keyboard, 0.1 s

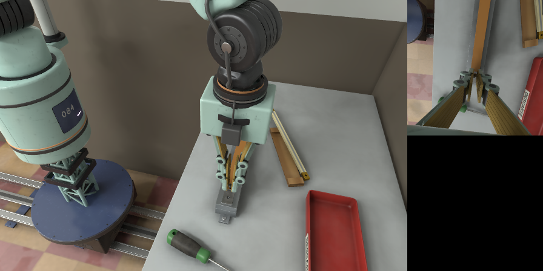R 59 508 396, 0 100 0, 96 0 -27, 8. Camera 600, 0 68 73, 100 1 0

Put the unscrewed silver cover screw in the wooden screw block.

> d7 r1 w23 x2
